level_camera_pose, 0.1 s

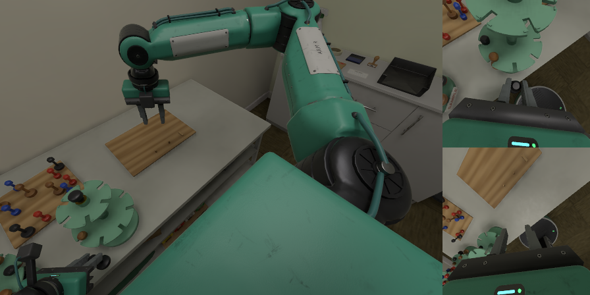R -205 374 415, -11 99 -1, 97 11 20, 39. L -335 545 69, -2 82 58, 100 0 4, 22. Base. Camera 680, 0 78 63, 100 0 0
R449593354489599499597511520039 L416636267498582558600500504022 B500500500

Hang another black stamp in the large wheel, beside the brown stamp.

R449594354489599499597511520039 L417638270499582558600500502017
